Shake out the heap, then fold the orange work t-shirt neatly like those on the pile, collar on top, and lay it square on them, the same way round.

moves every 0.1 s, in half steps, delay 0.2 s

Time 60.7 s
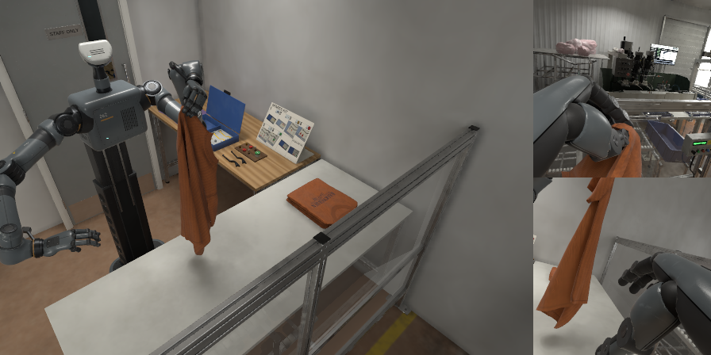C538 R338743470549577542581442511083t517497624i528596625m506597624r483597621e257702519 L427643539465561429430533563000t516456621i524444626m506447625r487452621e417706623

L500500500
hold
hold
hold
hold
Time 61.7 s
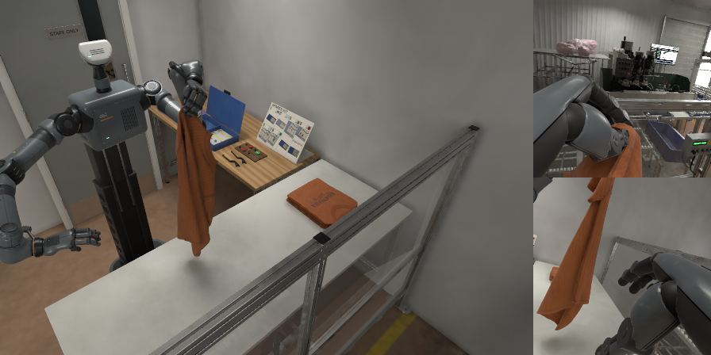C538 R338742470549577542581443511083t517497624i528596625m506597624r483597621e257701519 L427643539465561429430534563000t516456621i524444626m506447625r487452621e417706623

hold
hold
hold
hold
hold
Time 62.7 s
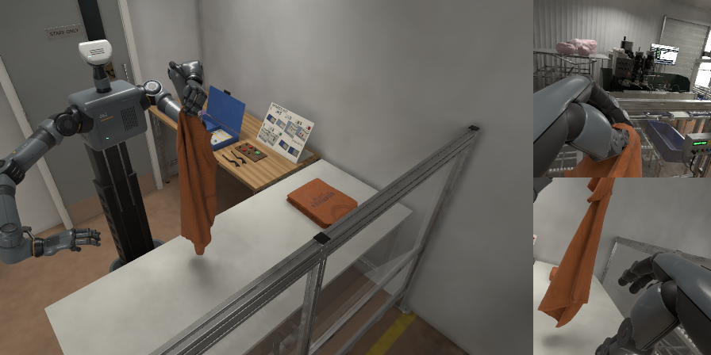C538 R338742470549577542581443511083t517497624i528596625m506597624r483597621e257701519 L427643539465561429430534563000t516456621i524444626m506447625r487452621e417706623

hold
hold
hold
hold
hold
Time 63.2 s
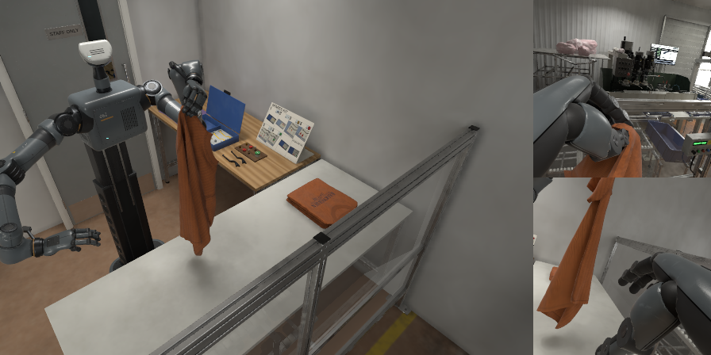C538 R338742470549577542581443511083t517497624i528596625m506597624r483597621e257701519 L427643539465561429430534563000t516456621i524444626m506447625r487452621e417706623

hold
hold
hold
hold
hold
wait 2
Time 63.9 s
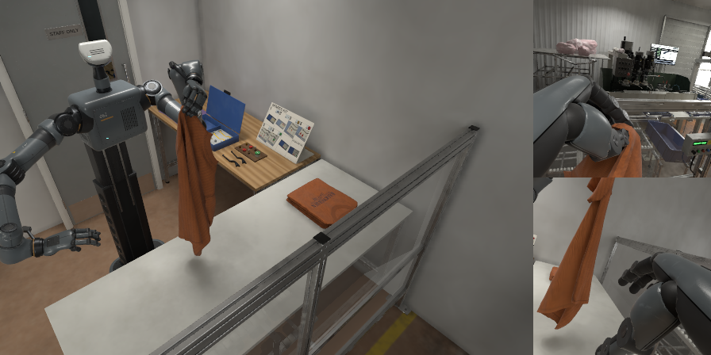C538 R338742470549577542581443511083t517497624i528596625m506597624r483597621e257701519 L427643539465561429430534563000t516456621i524444626m506447625r487452621e417706623

hold
hold
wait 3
Re501524506
Re503542512
Re506546513
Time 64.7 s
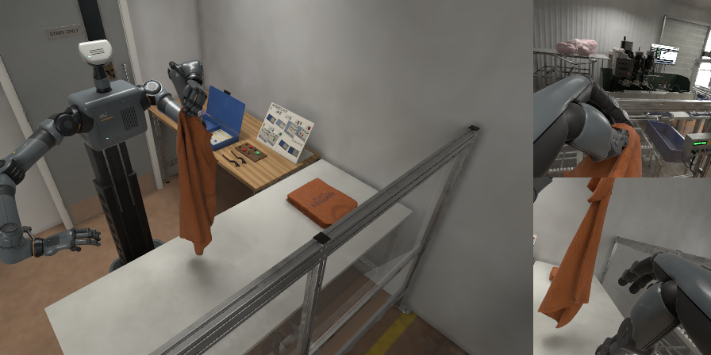C538 R338742470549577542581443511083t517497624i528596625m506597624r483597621e257703520 L427643539465561429430534563000t516456621i524444626m506447625r487452621e417706623

R500498500e508544514
Re513548514
R500498500e519546513
Re523546514
R501502502500502500500t500502500i500497500m500497500r500496500e524544516
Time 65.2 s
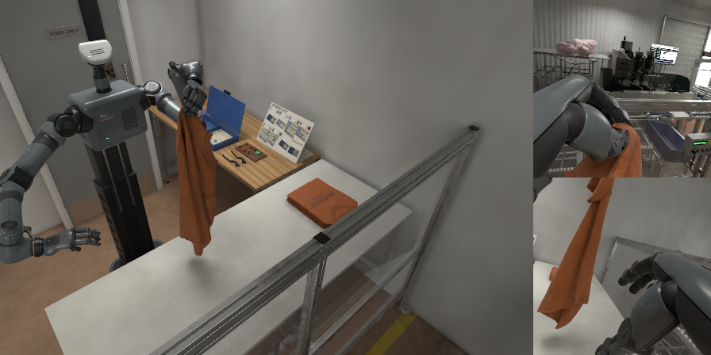C538 R338742470549577542581442511083t517497624i528596625m506597624r483597621e259713523 L427643539465561429430534563000t516456621i524444626m506447625r487452621e417706623

R512512512507510497500t500508500i499492500m500491500r501491500e507544525
R524522524517520495500t500512500i499488500m500488500r501487500
R527526532521524493500t500511500i499489500m500488500r501487500
R528524534521524493500t500511500i499490500m500490500r500495500
R528526534521524493500t500503500i500495500m500495500r500495500
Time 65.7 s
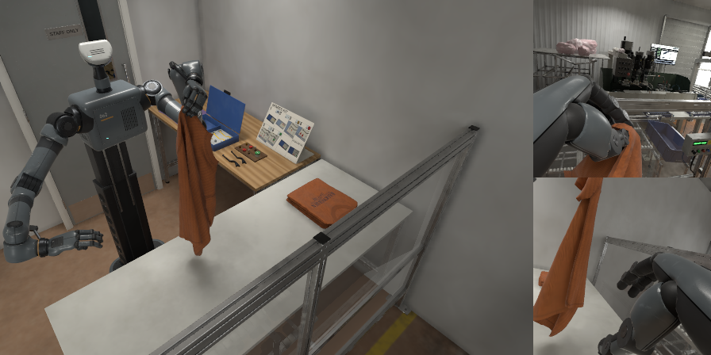C538 R343746474556571543580440495061t517508624i527585625m506585624r484584621e260727531 L427643539465561429430534563000t516456621i524444626m506447625r487452621e417706623

R529528531521524493500t500503500i500496500m500497500
R529528531521524493500t500503500
R529526531521526493500t500503500i500498500
R529526531521526493500t500513498i499492499m500495499r500499500
R528526534522524490500t500502500i500498500m500499500
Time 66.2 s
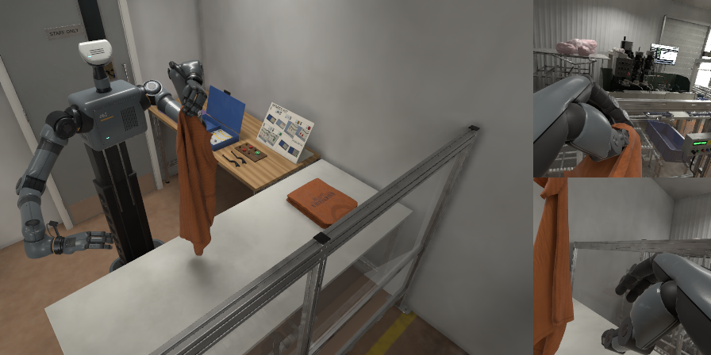C538 R351753482570559541571439466048t517514624i526578625m506579624r485579621e255737544 L427643539465561429430534563000t516456621i524444626m506447625r487452621e417706623

R528526534522524490500t500498500i500502500e488524547
R530528533521524493500e487520545
R530528533521524493500
R530526533521524493500
R530526533521524493500
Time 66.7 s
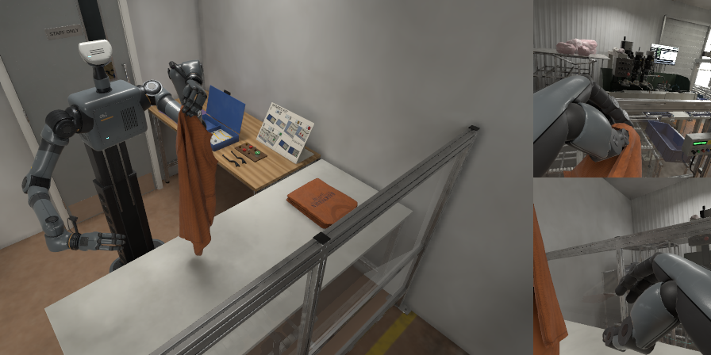C538 R359760490582545534556444439046t517515624i526578625m506578624r485579621e252744557 L427643539465561429430534563000t516456621i524444626m506447625r487452621e417706623

R530526533521526493500
R530526533521526493500
R530526533521524493500
R530528533521524493500
R530528533522524495500
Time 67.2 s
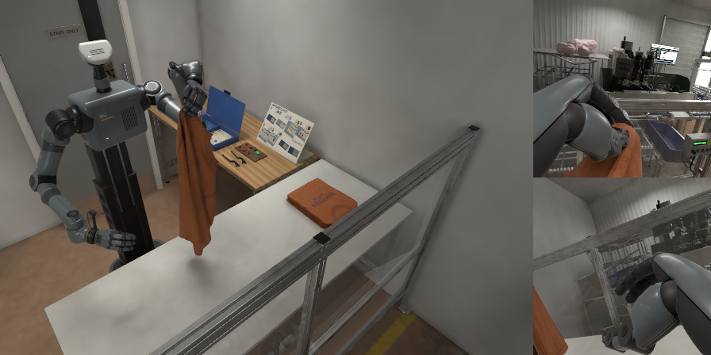C538 R367767498592534522536455419046t517515624i526578625m506578624r485579621e252748568 L427643539465561429430534563000t516456621i524444626m506447625r487452621e417706623

R530526533522524495500
R530526533521524493500
R531526535521526493500
R531526535521526493500e510506502
R530526533521524493500e521514519
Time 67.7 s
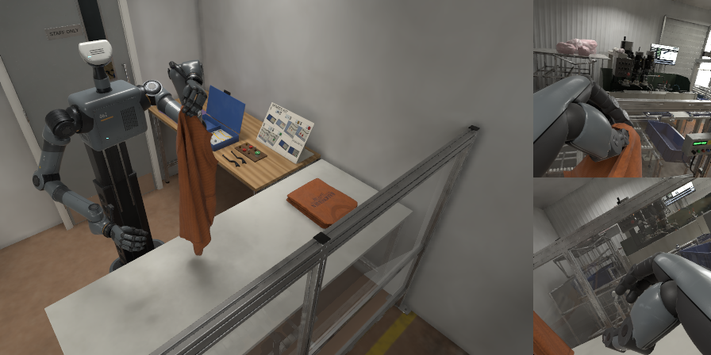C538 R376774507597525506514471405046t517515624i526578625m506578624r485579621e252749571 L427643539465561429430534563000t516456621i524444626m506447625r487452621e417706623

R530528533522524495500e532520534
R530526533522524495500e539522544
R530526533521524493500e547522552
R532526534521524493500e549518553
R532524532519524494500e547514538
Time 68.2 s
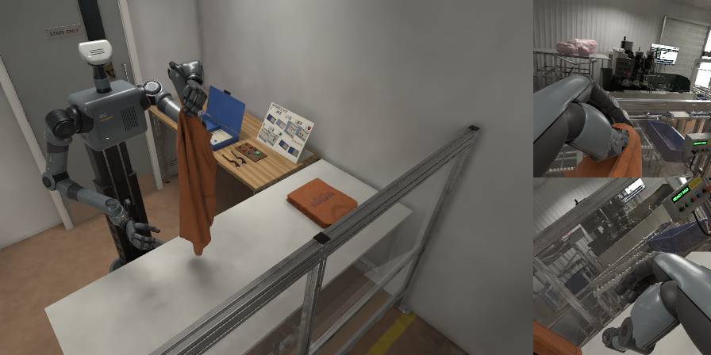C538 R384781515597519488490490401046t517515624i526578625m506578624r485579621e261754581 L427643539465561429430534563000t516456621i524444626m506447625r487452621e417706623

R534518529514514496500e534510509
R535514524e526506484
R536512521e523504472
R534514522e524502470
R534512522e524502470
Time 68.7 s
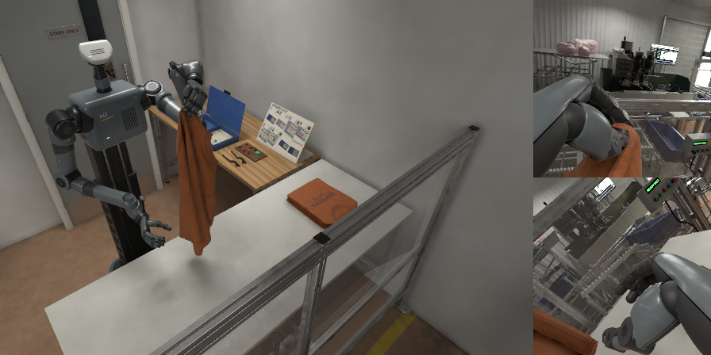C538 R393785522596517480479500402046t517515624i526578625m506578624r485579621e270756583 L427643539465561429430534563000t516456621i524444626m506447625r487452621e417706623

R535512524e526502469
R535512524e529502472
R533510520e530502484
R521506513e520500496
Re509500500
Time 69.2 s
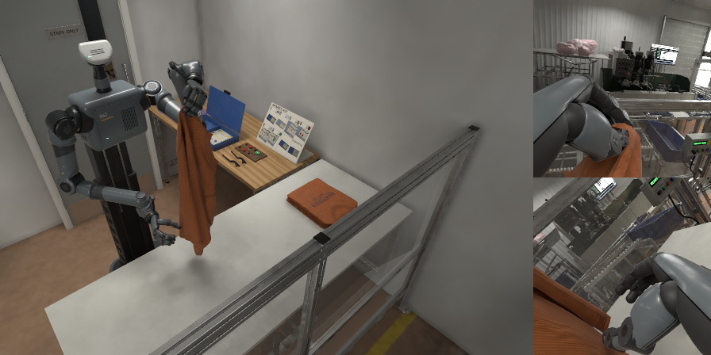C538 R403789528596517480479500402046t517515624i526578625m506578624r485579621e278757576 L427643539465561429430534563000t516456621i524444626m506447625r487452621e417706623

hold
hold
hold
hold
hold
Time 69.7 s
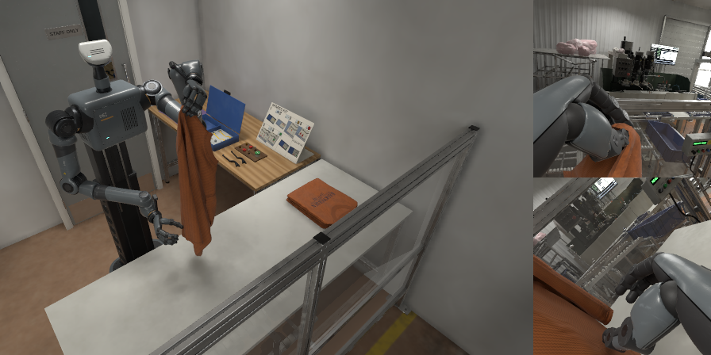C538 R403789529596517480479500402046t517515624i526578625m506578624r485579621e279757576 L427643539465561429430534563000t516456621i524444626m506447625r487452621e417706623

hold
hold
hold
hold
hold
hold
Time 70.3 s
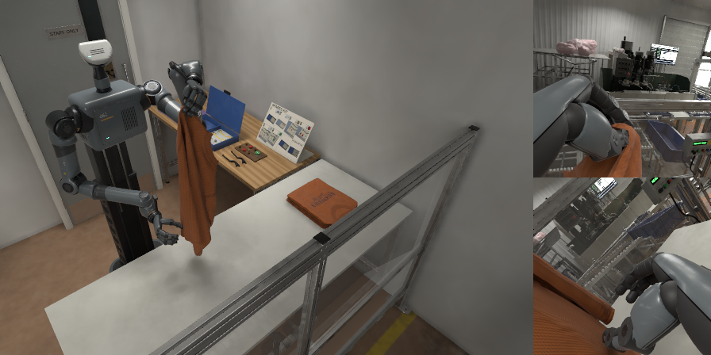C538 R403789529596518480479500402046t517515624i526578625m506578624r485579621e278757576 L427643539465561429430534563000t516456621i524444626m506447625r487452621e417706623

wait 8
R510498498e510500489
R521496493e521498478
R526496489e525498474
R526498489e524498476
R526496491e524496476
R525496491e526494475
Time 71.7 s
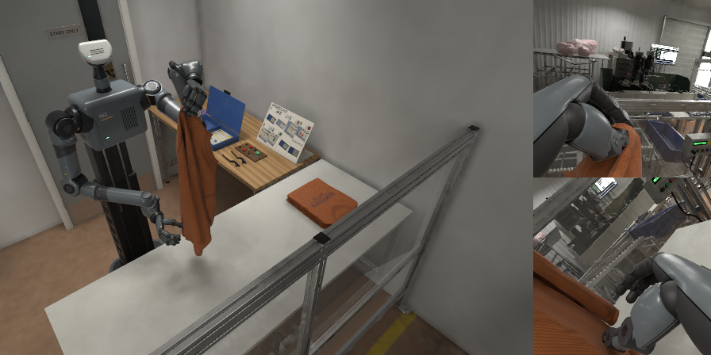C538 R408788527596517480479500402046t517515624i526578625m506578624r485579621e283756571 L427643539465561429430534563000t516456621i524444626m506447625r487452621e417706623

R525496491e526494475
R525496491e525494478
R524496490e526496484
R524496490e526496491
R526496491e527494488
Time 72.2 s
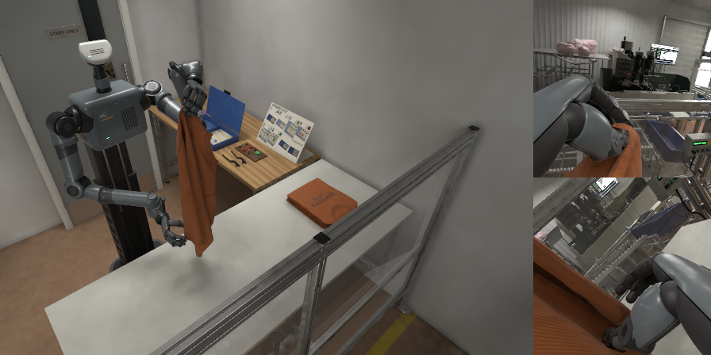C538 R415787524596517480479500402046t517515624i526578625m506578624r485579621e290755565 L427643539465561429430534563000t516456621i524444626m506447625r487452621e417706623

R523496492e526492484
R513496494e517496488
R504498498e507498495
Re502500499
hold
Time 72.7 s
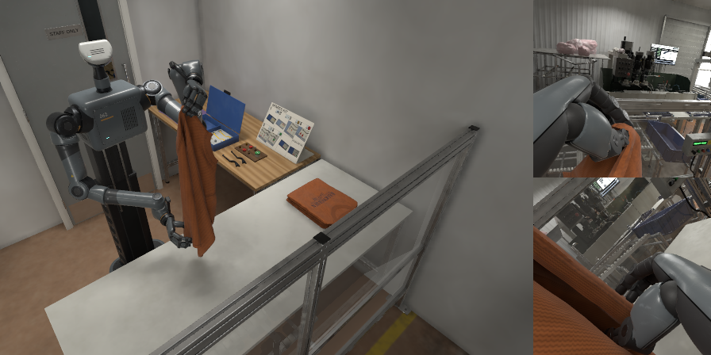C538 R420787522596517480479500402046t517515624i526578625m506578624r485579621e295753563 L427643539465561429430534563000t516456621i524444626m506447625r487452621e417706623

hold
hold
hold
hold
hold
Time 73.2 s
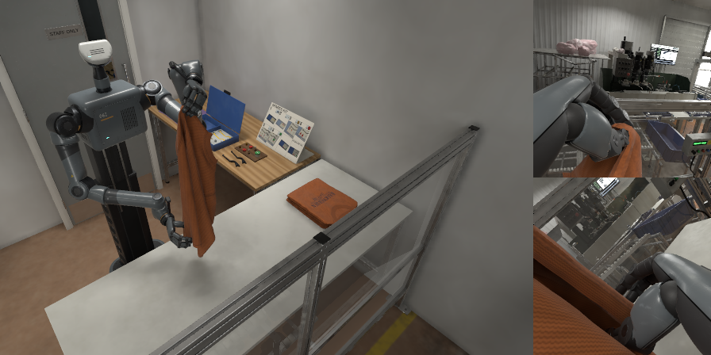C538 R420786522596517480479500402046t517515624i526578625m506578624r485579621e295753563 L427643539465561429430534563000t516456621i524444626m506447625r487452621e417706623

R500500500500502500500
hold
hold
hold
hold
hold
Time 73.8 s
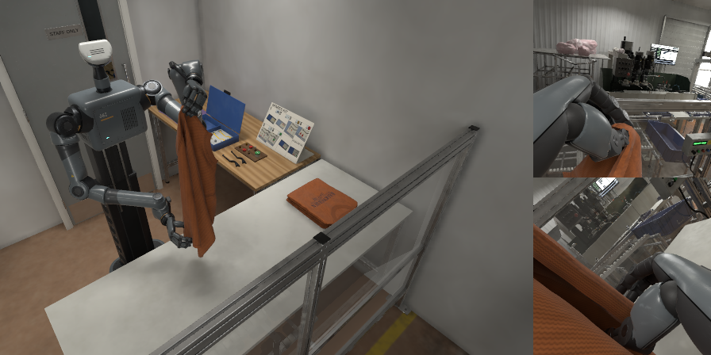C538 R420787522596517479479500402046t517515624i526578625m506578624r485579621e295753563 L427643539465561429430534563000t516456621i524444626m506447625r487452621e417706623

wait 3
Rt500505500i500496500m500496500r500496500
Rt500510500i499490500m500490500r501490500
Rt500512500i499488500m500488500r501488500
Rt500509498i500495499m500498499r501494500
Rt502522494i499489497m500495498r500495500
Rt503532488i499482494m500491497r500496500
hold
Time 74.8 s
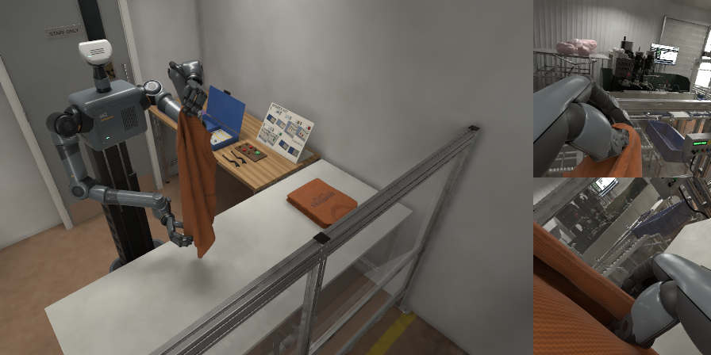C538 R420787522596517479479500402020t517531622i525566624m506569624r486568621e295753563 L427643539465561429430534563000t516456621i524444626m506447625r487452621e417706623

Ri499489497m500492498r500496500
Rt502514494i499488496m500494499r500495500
Rt502515494i499486496m500494499r500495500
Rt502516493i499485495m500494499r500496500
Rt503517492i499484494m500493498r500496500
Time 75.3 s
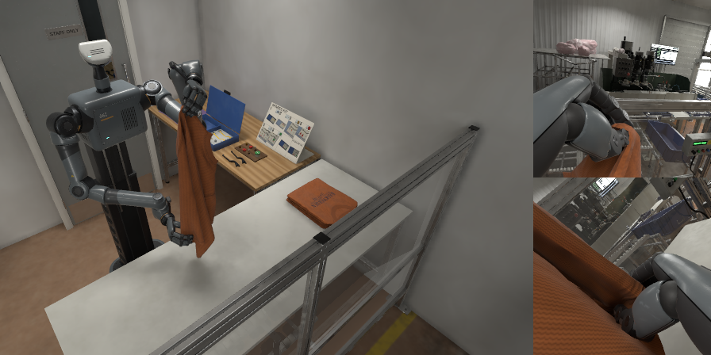C538 R420787522596517479479500402000t518546618i525559623m506559622r486561621e295753563 L427643539465561429430534563000t516456621i524444626m506447625r487452621e417706623

Rt503518491i499483493m500493498r500496500
Ri499482493m500493498
Rr500498500
Rt503519490m500493497r500498500
Rt503520490i498481493m500493497
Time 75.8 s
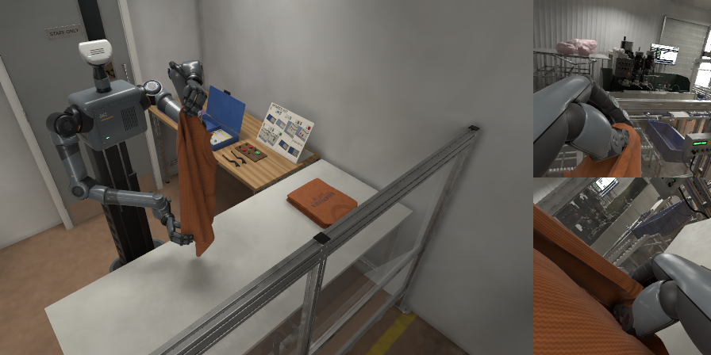C538 R420787522596517479479500402000t518546619i525559624m506556623r487555621e295753563 L427643539465561429430534563000t516456621i524444626m506447625r487452621e417706623

hold
Rm500493497r500499500
Rt503522489i498480492m500492497r500498500
R495498498500498500500
R478488484499494503500m500491496 L501500502
R458478470500490504500t503523488i498479491r500499500 L502500504
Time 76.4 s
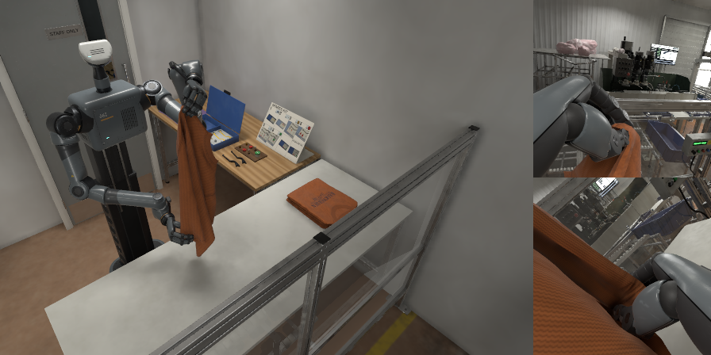C538 R420787522596517479479500402000t518546620i524558625m506556624r487553621e295753563 L427643539465561429430534563000t516456621i524444626m506447625r487452621e417706623

R446474462501488506500r500499500 L502498504
R445472463502488505500m500491496 L502498504
R446472462500488504500r500499500 L502498504
R449472463500486504500 L504500505
R450472465501486506500 L505500507
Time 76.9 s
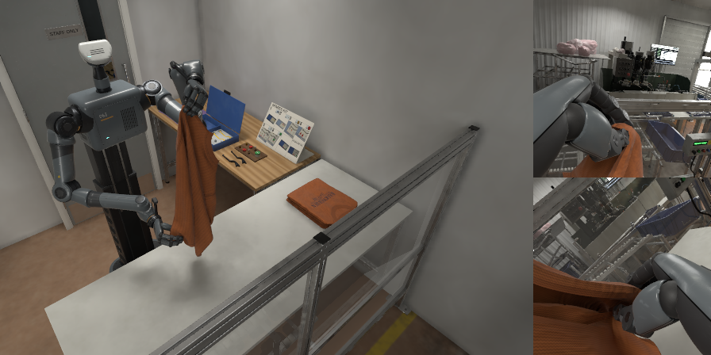C538 R407780513597523489489500401000t518546620i524558625m506555624r487551621e278750553 L428643540465561429430534563000t516456621i524444626m506447625r487452621e417706624

R452470464501488506500 L505500507
R457462467496486506500 L505502507
R465452470494486507500 L507504510501500497500
R470446472492486508500 L509506511503498497500
R473446473490486507500 L509506511
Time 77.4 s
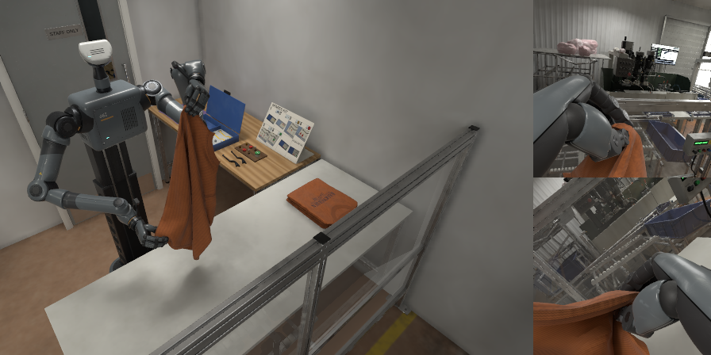C538 R395771504596528500501497400000t518546620i524558625m506555624r487551621e263737539 L429643541466561429430534563000t516456621i524444626m506447625r487452621e417707625

R472448471490486507500 L509506511504498498500
R472448471492484508500e473414449 L507506512
R470448472492484508500e477400447 L507506510503500497500
R470446472492486508500e484392453 L508506509503500497500
R470448472492486508500e488388462 L509506511503498497500
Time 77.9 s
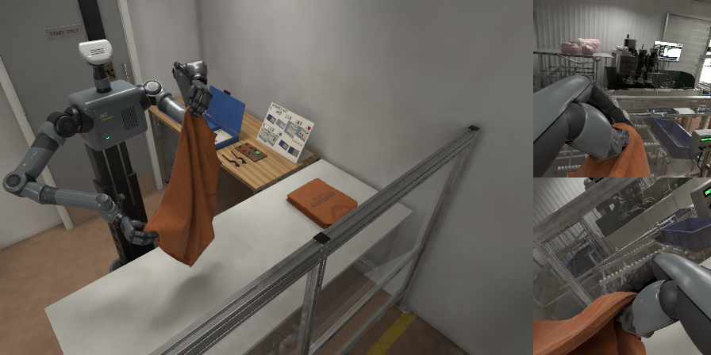C538 R387757497593535510515490402000t518546620i524558625m506555624r487551621e255716526 L432645544468564430430534563000t516456621i524444626m506447625r487452621e419708627

R471446469491486508500e490392472 L509506511
R469446470491486508500t503523488e491402484 L509508511504498498500
R470446472492486508500e489414494 L507508512
R470446472492486506500e487422501 L507506512503500497500
R470448472492486506500m500490495e489430505 L507506510503500497500
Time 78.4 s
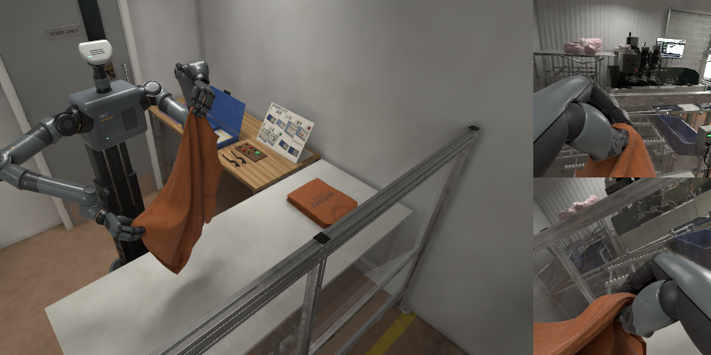C538 R379742489588543519528484405000t518546620i524558625m506556624r487551621e252689520 L435648547470566431430534563000t516456621i524444626m506447625r487452621e419708629

R472446471491486508500t503523487i498478490e489436509 L508506509503498497500
R472446471491484508500e489442514 L509506511
R470448472492484508500e488452516 L509508511504498498500
R472446471492486508500 L509504511
R476452476492488506500 L507504510501500497500
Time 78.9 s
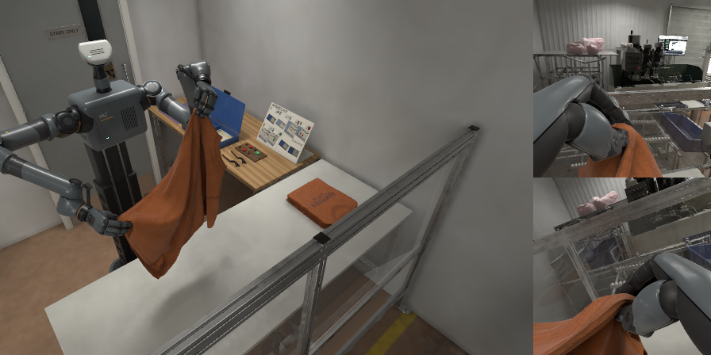C538 R371728482582551527542479412000t518547620i524558625m506556624r487551621e248672523 L437650549473569432430534563000t516456621i524444626m506447625r487452621e420709631

R478458479493490505500 L504506509501500497500
R477458477493490505500 L504504509503498497500
R476452476492488506500e481516511 L507506510
R473448473492486506500e482524508 L508506509504500498500
R472444471492486506500e485522506 L508506509504500498500
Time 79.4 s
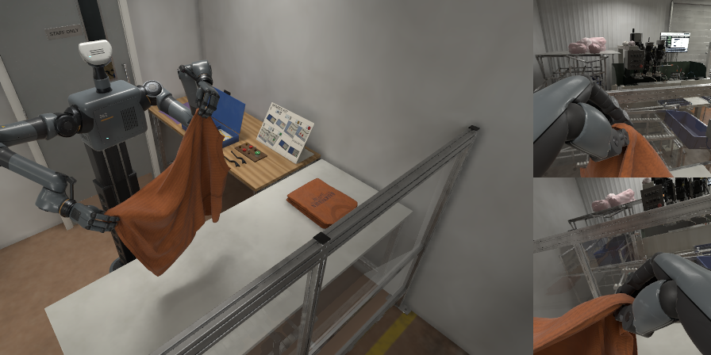C538 R365718476576557531551476417000t518547620i524558625m506556624r487551621e244670526 L439651552475570433430534563000t516456621i524444626m506447625r487452621e421710632

R476450476492488506500 L508506509503498497500
R487472486
R497490497 L501500502500500500500
hold
hold
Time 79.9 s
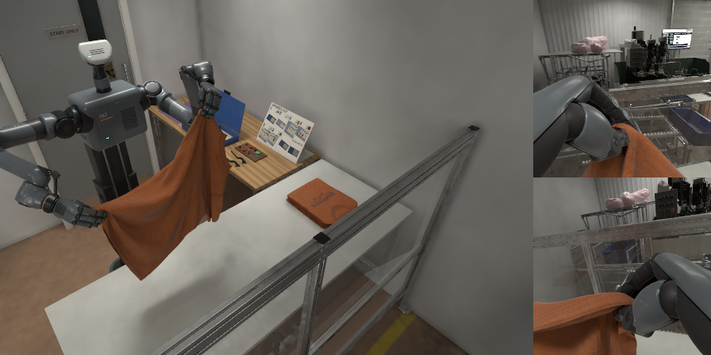C538 R359708470570563534560474424000t518547620i524558625m506556624r487551621e241674527 L440653553477572435430535563000t516456621i524444626m506447625r487452621e421710634

hold
hold
R500500500500498500500
hold
hold
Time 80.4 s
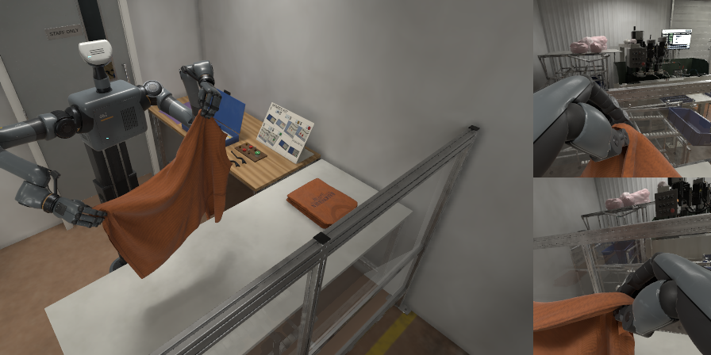C538 R359708470570562534560474424000t518547620i524558625m506556624r487551621e241674527 L440653553476572434430534563000t516456621i524444626m506447625r487452621e421710634

hold
hold
R499498503
hold
hold
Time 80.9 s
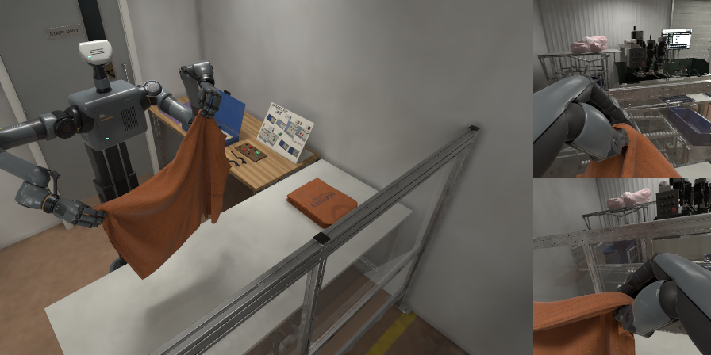C538 R359708470570562534560474424000t518547620i524558625m506556624r487551621e241675527 L440653553476572434430534563000t516456621i524444626m506447625r487452621e421710634

hold
hold
hold
hold
hold
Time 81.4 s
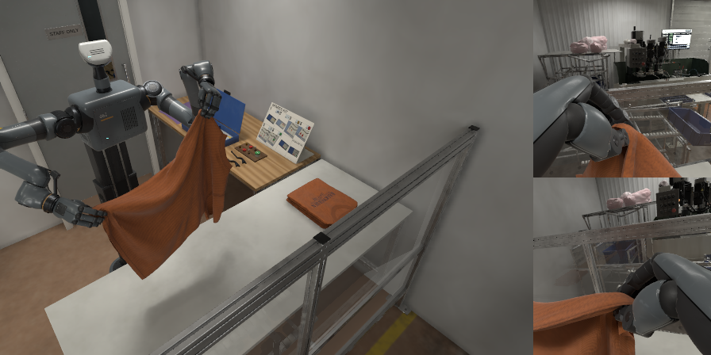C538 R359708471570562534560474424000t518547620i524558625m506556624r487551621e241674527 L440653553476572434430534563000t516456621i524444626m506447625r487452621e421710634

hold
hold
hold
hold
hold
hold
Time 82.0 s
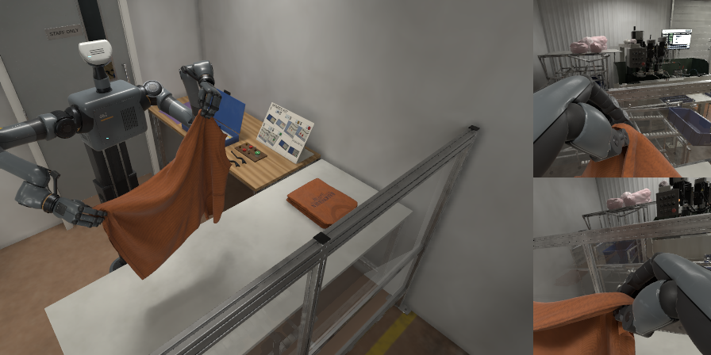C538 R359707471570562534560474424000t518547620i524558625m506556624r487551621e241674527 L440653553476572434430534563000t516456621i524444626m506447625r487452621e421710634

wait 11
R504480509494500501500e498482505 L511506521500498496500
R508460518488500503500e498466510 L522514541499498494500
R511452526485500505500e497464512 L528516553499498494500
R513450529485500505500e495472513 L529516555501498493500
R515450528485500505500 L526516554500498491500
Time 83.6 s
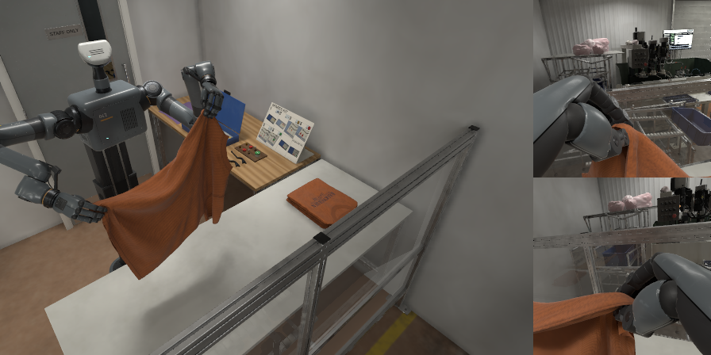C538 R360701473569566530560470426000t518547620i524558625m506556624r487551621e241669529 L444655559480572434431537562000t516456621i524444626m506447625r487452621e422714638

R513454525484500503500 L525516548500498491500
R510454522484500503500 L525516546501498493500
R509452520484500503500 L525516546501498493500
R510452522484500503500 L525516548500496491500
R511452526486500502500 L526516550500496491500
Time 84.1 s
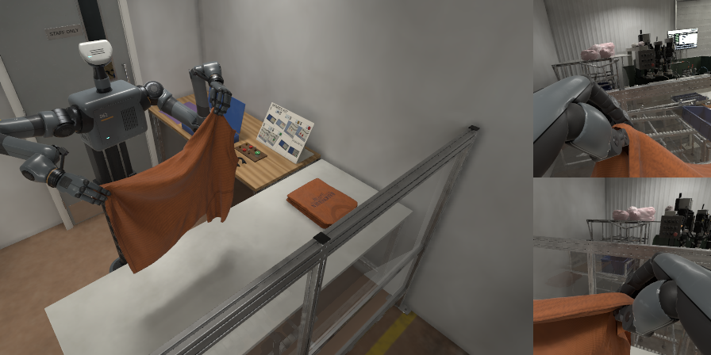C538 R364689479566572519562462431000t518547620i524558625m506556624r487551621e239667532 L452660573486574434432542561000t516456621i524444626m506447625r487452621e422719647

R511452526486498502500 L526516550501498493500
R512452523485498505500 L526516550501498493500
R511452521485500505500 L525516548500498491500
R512454523484500503500 L525518548500498491500
R510454524484500503500 L527518547501498493500
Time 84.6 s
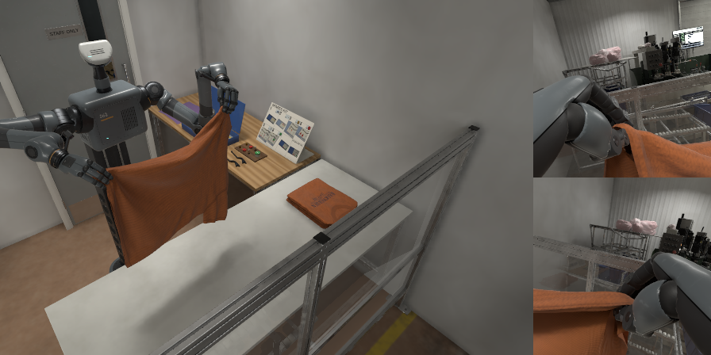C538 R367676485564576509563455437000t518547620i524558625m506556624r487551621e239666532 L459664586494575434434547559000t516456621i524444626m506447625r487452621e421724655

R510456522486500504500 L525514546499498494500
R506472515490500502500 L515508528500498496500
R502490505 L505504511
hold
L498498496
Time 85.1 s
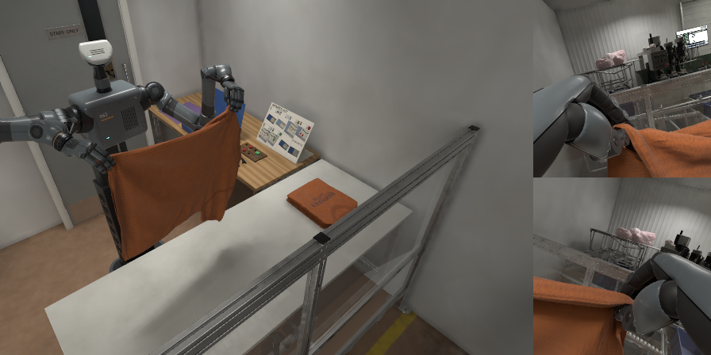C538 R369667490562578501564450442000t518547620i524558625m506556624r487551621e240664531 L464668595499575434436550558000t516456621i524444626m506447625r487452621e419727660

hold
R498500501
hold
hold
R499500503
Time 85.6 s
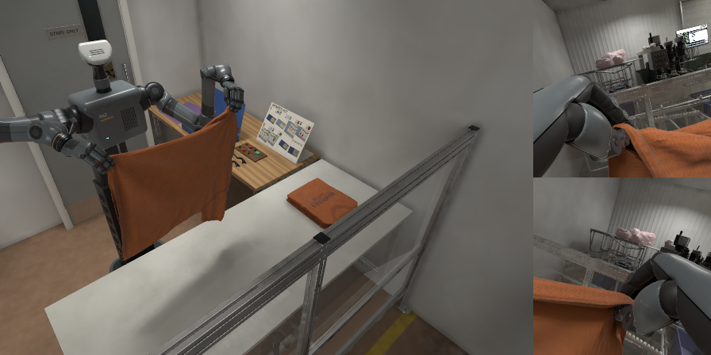C538 R369668489562578501564450442000t518547620i524558625m506556624r487551621e240664531 L464668595499575434436550558000t516456621i524444626m506447625r487452621e420727660

hold
R497500499
hold
hold
hold
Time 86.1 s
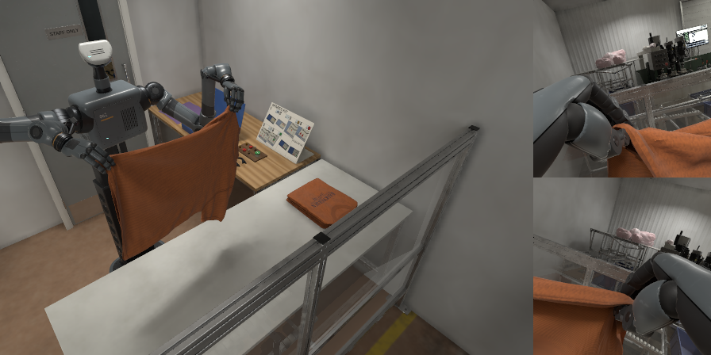C538 R369668489562578501564450442000t518547620i524558625m506556624r487551621e240664532 L464668594499575434436550558000t516456621i524444626m506447625r487452621e420727660

hold
B502500499
B512500493
B527500484
B541499475
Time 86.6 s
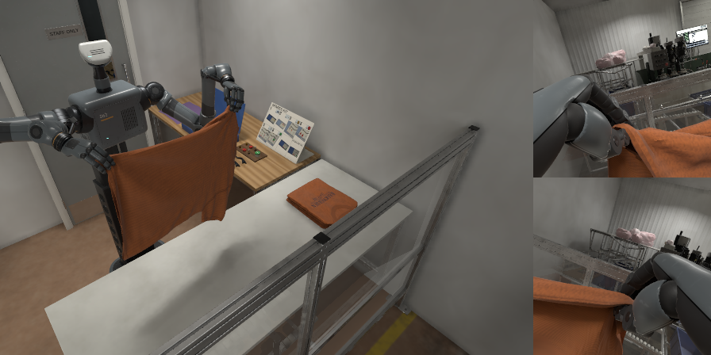C538 R368667489562578500564449442000t518547620i524558625m506556624r487551621e241664531 L464667594499575434436550558000t516456621i524444626m506447625r487452621e421727658

L513508481501500502500 B549499470
B550498470
R502504490 B544499474
R491496504 B533499481
R486490517 L485490522 B518500492
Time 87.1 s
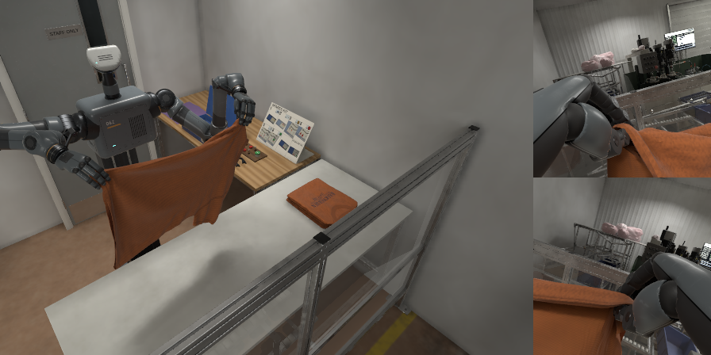C538 R372669466562579495558450436000t518547620i524558625m506556624r487551621e246664523 L477668561492575435441549564000t516456621i524444626m506447625r487452621e436727636

hold
hold
hold
hold
hold
